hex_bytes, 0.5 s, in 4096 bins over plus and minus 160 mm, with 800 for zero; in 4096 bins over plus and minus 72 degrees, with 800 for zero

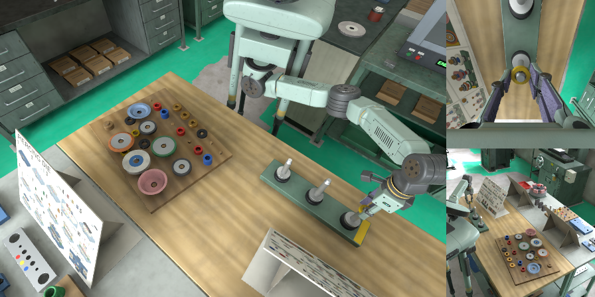R 468 685 261, 0 100 0, 64 0 77, 34. Base. Camera 835, 4 82 57, 100 -5 0

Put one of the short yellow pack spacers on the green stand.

7FC80DAF67FA7FF800D15800800800
